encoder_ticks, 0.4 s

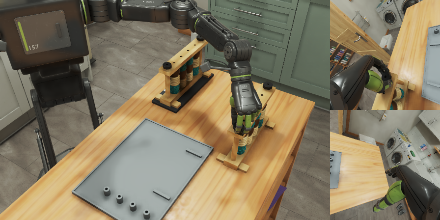R joints 91 33 -55 87 -121 100 -138, 580 -180 341, 0 0 -100, 100 0 0, 96, tips 15 -12 123, 21 106 124, 4 106 125, -13 107 122, -28 104 102. L joints 95 55 -96 49 104 -54 -18, 633 487 180, 2 0 -100, -99 16 -2, 22, tips 20 -28 124, 24 -64 125, 5 -65 124, -10 -43 56, -22 -42 51. Torso joints 455. Base. Camera 1302 27 938, -71 24 -66, 34 94 -2
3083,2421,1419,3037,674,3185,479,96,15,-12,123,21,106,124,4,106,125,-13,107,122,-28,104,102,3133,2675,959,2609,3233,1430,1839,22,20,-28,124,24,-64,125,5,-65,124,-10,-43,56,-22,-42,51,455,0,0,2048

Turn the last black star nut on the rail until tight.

3083,2420,1419,3036,673,3185,479,96,15,-12,123,21,106,124,4,106,125,-13,107,122,-28,104,102,3127,2670,964,2596,3242,1427,1818,7,15,-35,122,24,-59,124,5,-62,123,-10,-44,56,-21,-42,51,455,0,0,2048
